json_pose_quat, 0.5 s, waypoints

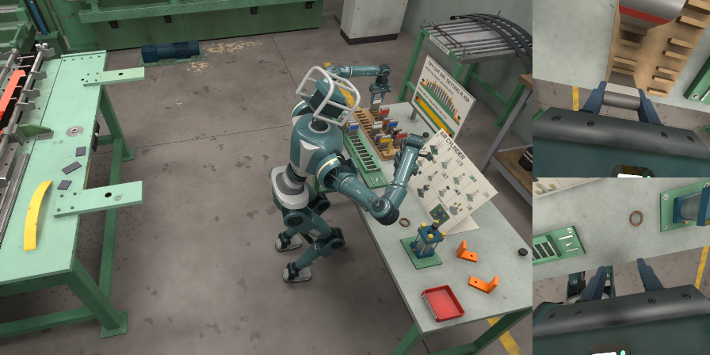R 291 -321 1091, -1 0 -100, 0 -100 0, 54. L 559 424 937, 0 1 -100, -100 1 0, 50. Base. Camera -487 -1217 2229, 14 67 -73, 98 -22 -1
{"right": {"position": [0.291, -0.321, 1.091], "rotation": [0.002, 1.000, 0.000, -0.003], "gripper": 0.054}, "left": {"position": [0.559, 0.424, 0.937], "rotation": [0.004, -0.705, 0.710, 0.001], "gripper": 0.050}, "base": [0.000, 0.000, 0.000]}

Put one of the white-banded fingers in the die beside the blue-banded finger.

{"left": {"position": [0.557, 0.421, 0.977], "gripper": 0.040}}
